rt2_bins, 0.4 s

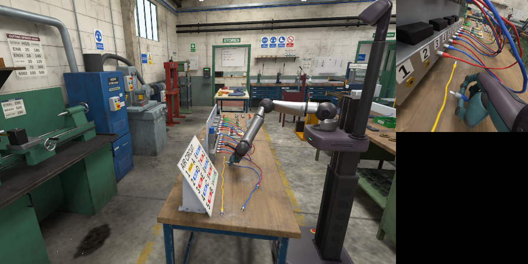R 621 -42 12, 38 -6 -92, -16 -99 0, 1, tips 19 35 106, 23 57 108, 7 45 62, -10 44 56, -22 42 51. Base. Camera 632 1364 709, 14 -94 -31, -99 -15 -2

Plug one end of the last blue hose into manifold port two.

0 128 128 121 128 128 128 255 128 128 128 128 128 128 128 128 128 128 128 128 128 128 128 128 128 128
